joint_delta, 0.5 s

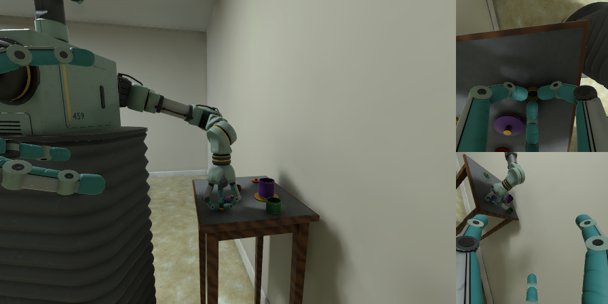R joints 57 114 -85 133 8 40 108, 323 -315 294, 60 78 -15, 75 -49 43, 142, tips 0 -82 147, 71 41 147, -71 41 147. L joints 71 33 -92 109 -140 100 -91, 435 125 9, 0 0 -100, -75 -66 0, 16, tips 0 18 132, 14 -8 132, -13 -7 132. Torso joints 369. Camera 522 -544 314, -10 98 -17, 99 10 1

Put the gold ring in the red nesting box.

R500501501501500499500500 L517613506647383485550496t500498499i498502499m503502498
